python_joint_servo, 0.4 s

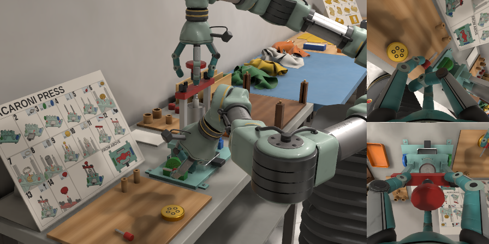R joints 113 -2 -90 55 -116 127 140, 547 44 275, 1 1 -100, 60 80 1, 78, tips 0 -47 147, 40 23 146, -41 24 146. L joints 88 69 -88 130 84 -79 -104, 500 283 110, 58 -15 -80, 78 -20 59, 24, tips 0 -29 102, 14 -7 151, -14 -6 149. Torso joints 276. Base. Camera 102 1189 620, 36 -86 -37, -92 -39 0
right.servo_j([1.971, -0.031, -1.566, 0.952, -2.029, 2.224, 2.443])
right.gripper.move(0.078)
right.move_thumb(0.000, -0.047, 0.147)
right.move_index(0.040, 0.023, 0.146)
right.move_middle(-0.041, 0.024, 0.146)
left.servo_j([1.542, 1.197, -1.528, 2.275, 1.467, -1.387, -1.821])
left.gripper.move(0.024)
left.move_thumb(0.000, -0.029, 0.102)
left.move_index(0.014, -0.007, 0.151)
left.move_middle(-0.014, -0.006, 0.149)
torso.move(0.276)
base.move(0.000, 0.000, 0.000)

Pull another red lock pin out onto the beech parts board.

right.servo_j([1.971, -0.031, -1.567, 0.951, -2.029, 2.224, 2.442])
right.move_index(0.041, 0.023, 0.146)
left.servo_j([1.401, 1.360, -1.507, 2.043, 1.423, -1.031, -2.309])
left.gripper.move(0.009)
left.move_index(0.007, -0.006, 0.148)
left.move_middle(-0.007, -0.004, 0.147)
